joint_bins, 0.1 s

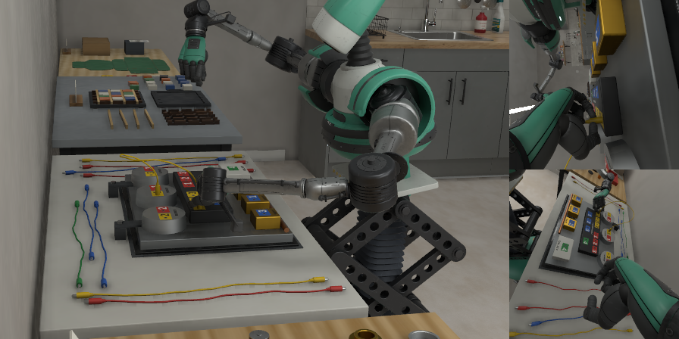R joints 114 84 -78 101 119 -100 -42, 405 -373 263, -14 -15 -98, 35 92 -19, 12, tips 17 28 106, 18 66 108, 6 44 74, -10 40 66, -21 39 60. L joints 65 60 -65 94 142 -65 -145, 501 120 75, 44 -69 -57, 76 63 -17, 0, tips 15 -36 106, 19 -57 109, 7 -45 63, -10 -43 56, -22 -42 51. Torso joints 197. Base. Camera 810 1820 680, -24 -93 -29, -97 24 4

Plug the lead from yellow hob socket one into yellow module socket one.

128 128 128 128 128 128 128 31 128 128 128 128 128 128 128 128 128 128 128 128 128 128 128 128 128 128 128 128 128 128 6 128 129 128 128 126 128 128 128 128 128 128 128 128 128 128 128 128 128 128
